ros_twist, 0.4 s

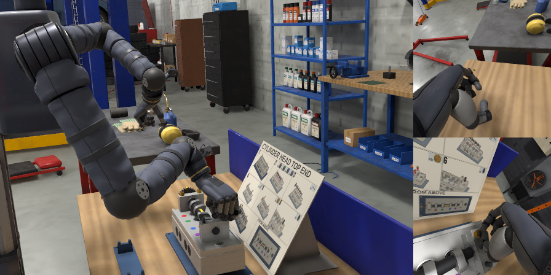R 465 -125 923, -1 0 -100, 68 -73 -1, 0, tips 14 45 106, 19 52 108, 7 45 63, -10 43 56, -22 42 51. L 411 362 1095, 36 15 -92, 54 -84 8, 12, tips 17 -28 106, 17 -66 108, 6 -44 74, -10 -40 66, -21 -39 59. Base. Camera 54 -1274 1452, 30 92 -23, 95 -32 -5

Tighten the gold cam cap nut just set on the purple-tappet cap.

right_twist: {linear: {x: -0.001, y: -0.001, z: 0.000}, angular: {x: -0.01, y: -0.01, z: -0.39}}
right_gripper: {position: 0.000}
right_thumb: {thumb_x: -0.014, thumb_y: -0.080, thumb_z: 0.039}
right_index: {index_x: -0.015, index_y: 0.078, index_z: 0.038}
right_middle: {middle_x: 0.000, middle_y: -0.003, middle_z: 0.018}
right_ring: {ring_x: 0.000, ring_y: -0.006, ring_z: 0.021}
right_little: {little_x: 0.001, little_y: -0.003, little_z: 0.016}
left_twist: {linear: {x: 0.000, y: 0.000, z: 0.000}, angular: {x: 0.00, y: 0.00, z: 0.00}}
left_gripper: {position: 0.012}
left_thumb: {thumb_x: 0.000, thumb_y: 0.000, thumb_z: 0.000}
left_index: {index_x: 0.000, index_y: 0.000, index_z: 0.000}
left_middle: {middle_x: 0.000, middle_y: 0.000, middle_z: 0.000}
left_ring: {ring_x: 0.000, ring_y: 0.000, ring_z: 0.000}
left_little: {little_x: 0.000, little_y: 0.000, little_z: 0.000}
cmd_vel: {linear: {x: 0.000, y: 0.000}, angular: {z: 0.000}}
